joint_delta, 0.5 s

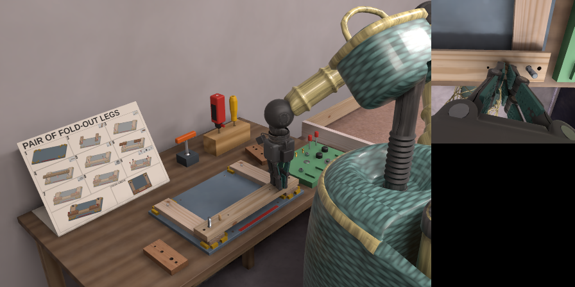R joints 135 37 44 128 112 60 74, 564 -134 76, 0 -1 -100, -7 -100 1, 7. Torso joints 503. Camera -418 644 862, 77 -44 -46, -52 -85 -5

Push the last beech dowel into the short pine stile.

R500502499501499497503510
